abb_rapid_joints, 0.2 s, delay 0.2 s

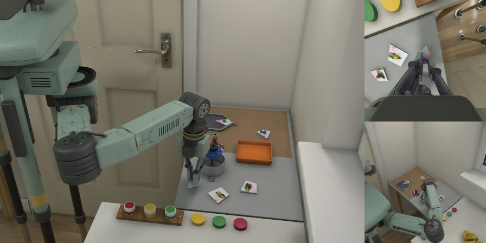R joints 79 101 -84 130 -78 87 -17, 581 -83 57, 0 0 -100, -92 38 0, 11. Torso joints 603. Base. Camera 600 -1069 883, -5 84 -54, 100 5 0
MoveAbsJ [79.4,100.7,-84.3,129.9,-78.3,87.3,-16.7], vmax, fine, tool0;
g_MoveTo 10.7;
Set_torso [602.5];
Set_base [0.0,0.0,0.0];

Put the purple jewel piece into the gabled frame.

MoveAbsJ [79.4,101.5,-82.7,129.3,-76.5,88.2,-17.0], vmax, fine, tool0;
g_MoveTo 6.6;
Set_base [-0.1,-0.1,0.0];
